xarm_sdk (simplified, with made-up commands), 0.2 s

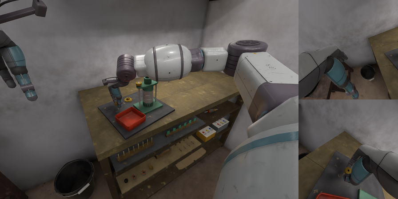R 742 -433 55, -1 0 -100, 96 -27 -1, 12, tips 21 35 153, 23 79 154, 9 55 79. L 722 -109 283, 0 0 -100, -100 0 0, 119, tips 22 14 152, 30 -130 154, 6 -130 154. Camera 234 -71 447, 52 -67 -53, -79 -61 0
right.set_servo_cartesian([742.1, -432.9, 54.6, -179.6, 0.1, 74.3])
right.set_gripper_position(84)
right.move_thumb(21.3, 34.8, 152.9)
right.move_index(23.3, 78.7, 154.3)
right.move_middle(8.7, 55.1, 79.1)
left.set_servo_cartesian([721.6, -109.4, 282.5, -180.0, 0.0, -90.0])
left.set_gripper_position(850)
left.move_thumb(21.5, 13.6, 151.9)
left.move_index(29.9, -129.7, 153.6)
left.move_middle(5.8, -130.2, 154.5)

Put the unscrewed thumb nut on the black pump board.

right.set_servo_cartesian([741.7, -433.3, 36.2, -179.8, 0.0, 74.3])
right.set_gripper_position(0)
right.move_thumb(23.2, 49.6, 149.0)
right.move_index(25.3, 65.0, 150.4)
right.move_middle(8.7, 55.2, 79.0)
left.set_servo_cartesian([721.3, -109.1, 282.5, -180.0, 0.0, -90.0])
